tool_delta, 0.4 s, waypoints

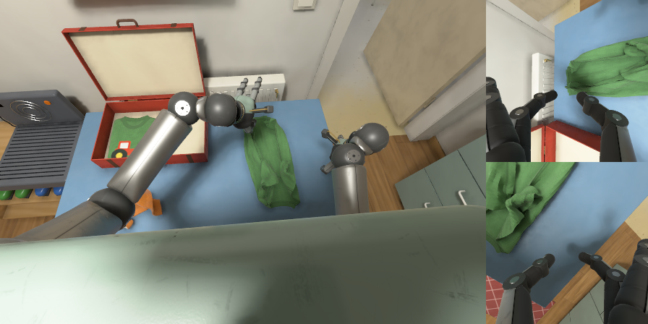R 304 693 337, -7 98 19, 65 -10 75, 38, tips 0 -29 145, 23 102 129, 0 26 147, -23 101 131. L 33 570 452, 37 75 55, -1 59 -80, 30, tips 0 25 145, 23 -103 129, 0 -23 146, -23 -103 129. Base. Head -5 64. Camera 804, 0 90 44, 100 0 0

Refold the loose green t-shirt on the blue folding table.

R501500500500500500501t500500500i500500500m500500500r500502498 L537653503460509475501t500500500i500500500m500499500r500500500 B500500500
